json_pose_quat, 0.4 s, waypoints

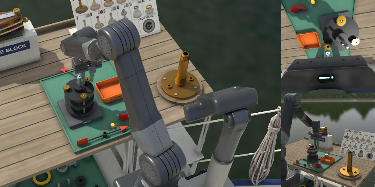R 593 42 168, 1 0 -100, 7 100 0, 24. Base. Camera -602 515 1580, 56 -34 -76, -46 -89 6
{"arm": {"position": [0.593, 0.042, 0.168], "rotation": [0.003, 0.034, 0.999, -0.001], "gripper": 0.024}, "base": [0.000, 0.000, 0.000]}

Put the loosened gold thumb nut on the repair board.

{"arm": {"position": [0.593, 0.042, 0.174], "rotation": [0.002, 0.012, 1.000, -0.001], "gripper": 0.000}}
